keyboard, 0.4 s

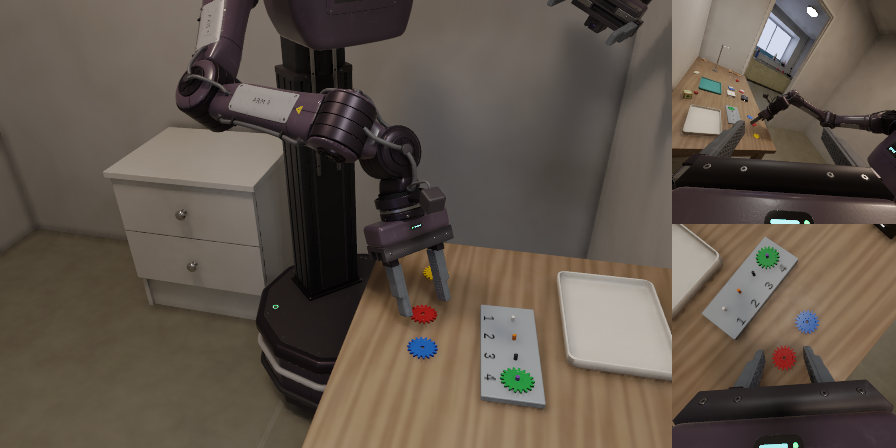R 101 487 608, 20 91 -37, -87 0 -49, 54. L 408 195 978, -72 7 -69, -65 -43 63, 110. Camera 517, -2 51 86, 100 4 0

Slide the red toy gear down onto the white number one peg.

R> f13 e1
